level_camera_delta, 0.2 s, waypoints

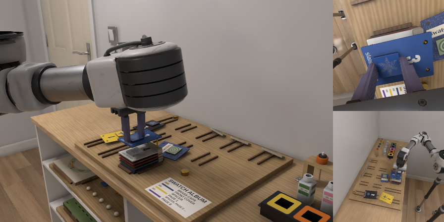R -98 334 787, 0 100 0, 77 0 64, 37. Base. Camera 448, -1 32 95, 100 2 0

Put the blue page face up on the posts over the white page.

R500506500500500500465 B500500500
